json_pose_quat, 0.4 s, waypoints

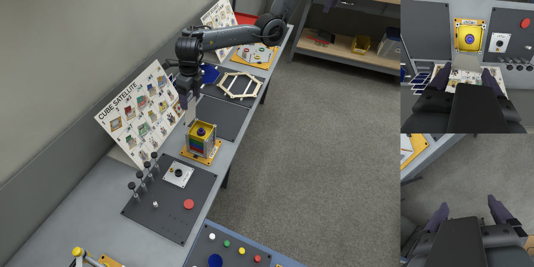R 170 -440 278, 0 0 -100, 0 -100 0, 94. L 162 728 263, -3 2 -100, -22 97 3, 73. Base. Camera -346 1177 862, 46 -46 -76, -70 -71 0
{"right": {"position": [0.170, -0.440, 0.278], "rotation": [0.001, -1.000, -0.001, 0.000], "gripper": 0.094}, "left": {"position": [0.162, 0.728, 0.263], "rotation": [0.014, 0.113, -0.993, -0.011], "gripper": 0.073}, "base": [0.000, 0.000, 0.000]}

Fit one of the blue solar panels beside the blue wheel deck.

{"left": {"position": [0.153, 0.734, 0.259], "rotation": [0.016, 0.173, -0.985, 0.002], "gripper": 0.063}}
